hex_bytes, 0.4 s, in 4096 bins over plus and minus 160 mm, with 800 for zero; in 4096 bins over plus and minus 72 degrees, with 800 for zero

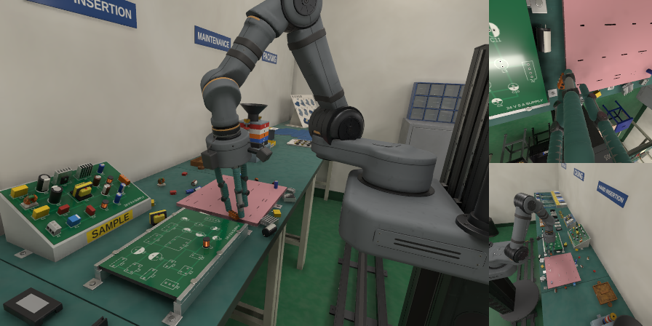R -1 310 652, 16 97 18, -31 -12 94, 36. Base. Camera 353, 1 28 96, 100 -5 0

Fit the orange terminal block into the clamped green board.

64A9A287E8717B0A39BDF800800800
